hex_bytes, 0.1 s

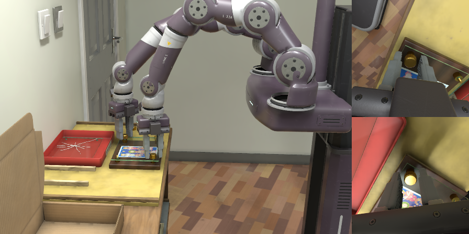R -173 554 1452, 1 100 1, 75 -1 66, 31. L -64 553 1284, 1 100 0, -97 1 -24, 31. Base. Camera 613, 0 32 95, 100 -1 0

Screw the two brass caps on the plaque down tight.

8008008007F58075ABACA8008008008067FC5A5ABF800800800
